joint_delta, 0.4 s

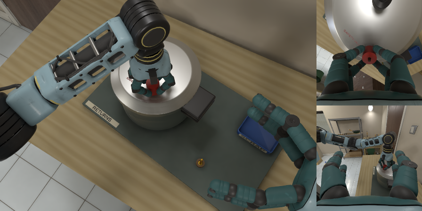R joints 34 19 -1 101 -74 89 -133, 476 -90 436, -1 100 -7, 100 1 -4, 112, tips 19 -66 131, 19 66 131, -19 66 131, -19 -66 131. L joints 65 12 -45 60 47 -107 164, 591 135 212, 0 0 -100, 67 -74 0, 16, tips 19 15 131, 19 -17 132, -19 -13 131, -19 13 131. Torso joints 794. Base. Camera 344 -61 807, 32 24 -92, 52 -86 -5

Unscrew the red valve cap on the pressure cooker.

L500500500499500500500493t500497500i500508498m500505499r500491499 B500500500
